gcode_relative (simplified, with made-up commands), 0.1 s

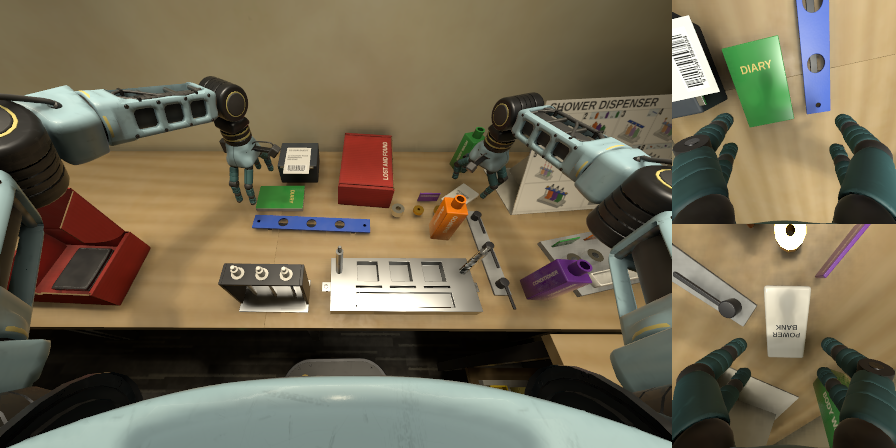R 608 -405 73, 6 -9 -99, 80 60 -1, 77, tips 19 -46 131, 19 47 131, -19 46 131, -19 -46 131. L 579 206 112, -1 0 -100, -97 23 1, 106, tips 19 61 131, 19 -61 131, -19 -62 132, -19 61 131. Base. Head -1 56. Camera 126 -2 584, 55 -1 -83, -1 -100 0

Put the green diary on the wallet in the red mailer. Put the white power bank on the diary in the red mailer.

T1 G91 G1 X0.4 Y-0.2 Z-0.7 A0.0 B0.0 C0.0 S77.9
T2 G91 G1 X5.5 Y-2.3 Z-10.2 A0.0 B0.0 C2.5 S107.8
